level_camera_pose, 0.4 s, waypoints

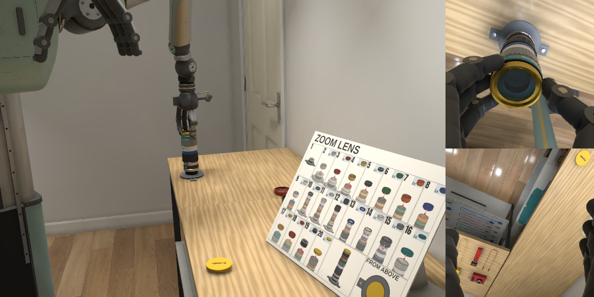R -215 14 752, 0 100 0, 77 0 64, 126, tips 0 -75 145, 23 74 147, 0 74 147, -23 74 147. L -138 343 1652, -1 100 1, 39 1 -92, 47, tips 0 30 144, 23 -24 145, 0 -35 147, -23 -28 146. Base. Camera 1363, -1 24 97, 100 5 0
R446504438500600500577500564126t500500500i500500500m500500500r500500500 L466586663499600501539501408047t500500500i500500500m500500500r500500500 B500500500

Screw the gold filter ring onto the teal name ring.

L466586663500600500536501407032t500480494i500506499m500516497r500510498
